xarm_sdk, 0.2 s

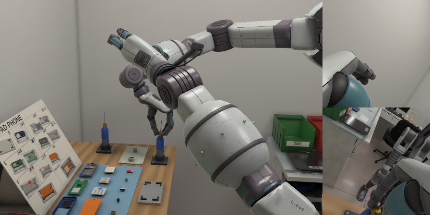R 634 -279 131, 0 -1 -100, -99 10 0, 5, tips 21 43 153, 34 68 154, 8 68 153. L 633 107 515, 16 -99 0, -89 -14 -42, 119, tips 21 14 152, 30 -130 154, 6 -130 154. Base. Camera 423 1155 630, 14 -95 -27, -99 -15 2
right.set_servo_cartesian([634.3, -279.3, 130.7, -179.8, -0.5, -95.9])
right.set_gripper_position(33)
right.move_thumb(20.7, 43.1, 152.7)
right.move_index(33.6, 68.4, 154.1)
right.move_middle(8.4, 67.9, 153.3)
left.set_servo_cartesian([633.2, 107.2, 514.7, -89.6, -64.9, -171.2])
left.set_gripper_position(850)
left.move_thumb(21.4, 13.5, 151.9)
left.move_index(29.9, -129.6, 153.6)
left.move_middle(5.8, -130.1, 154.5)
base.move(0.0, 0.0, 0.0)

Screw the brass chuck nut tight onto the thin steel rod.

right.set_servo_cartesian([633.0, -279.7, 130.7, -179.7, 0.0, -121.9])
right.set_gripper_position(0)
right.move_thumb(22.7, 52.1, 150.7)
right.move_index(32.6, 65.4, 153.1)
right.move_middle(9.1, 66.1, 152.7)
left.set_servo_cartesian([632.8, 106.0, 515.9, -89.6, -64.8, -171.2])
base.move(0.1, 0.0, 0.0)
